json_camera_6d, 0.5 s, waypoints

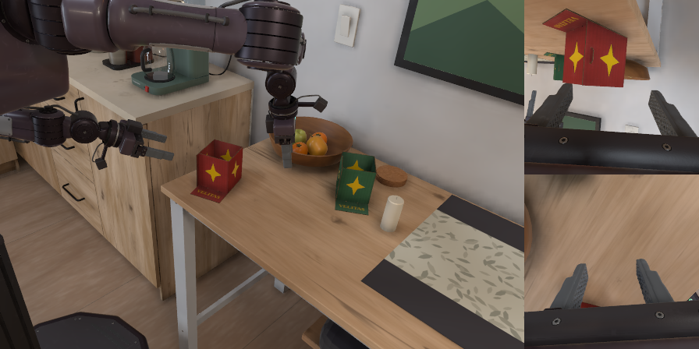R 65 -48 1072, 11 79 60, -8 61 -79, 56. L -260 -74 1140, 83 20 53, -36 -53 77, 88. Base. Camera 1515, 7 -83 -55
{"right": {"position": [0.065, -0.048, 1.072], "rotation": [0.991, -0.036, -0.133, -0.083, 0.613, -0.786], "gripper": 0.056}, "left": {"position": [-0.260, -0.074, 1.140], "rotation": [-0.432, 0.826, 0.363, -0.362, -0.527, 0.769], "gripper": 0.088}, "base": [0.000, 0.000, 0.000]}

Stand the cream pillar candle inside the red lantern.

{"right": {"position": [0.254, -0.011, 1.039], "rotation": [0.899, -0.436, 0.032, 0.302, 0.567, -0.766], "gripper": 0.068}, "left": {"position": [-0.260, -0.074, 1.141], "rotation": [-0.433, 0.825, 0.363, -0.362, -0.528, 0.768], "gripper": 0.088}, "base": [0.000, 0.000, 0.000]}
